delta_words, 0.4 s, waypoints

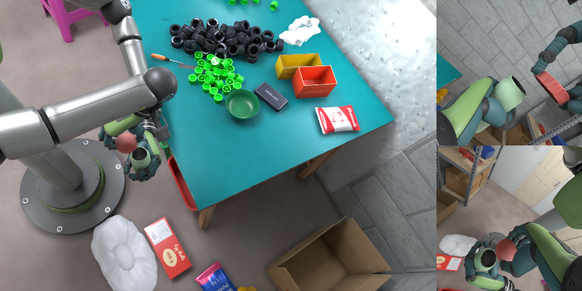R -162 727 332, 0 100 0, -96 0 -28, 45, tips 15 18 124, 22 78 125, 5 78 126, -12 71 122, -28 73 109. L -159 825 279, -58 1 -81, -81 5 58, 4, tips 15 -33 121, 21 -58 122, 5 -47 122, -12 -52 120, -27 -66 108. Camera 953, 9 91 41, 99 -10 0

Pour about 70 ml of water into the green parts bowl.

R right 0 close 14t504539487i499475494m500484496r500500500l500500500 L right 16 up 1 near 8 tipaway 0 close 4t503475491i500509497m499500500r500501500l500501501
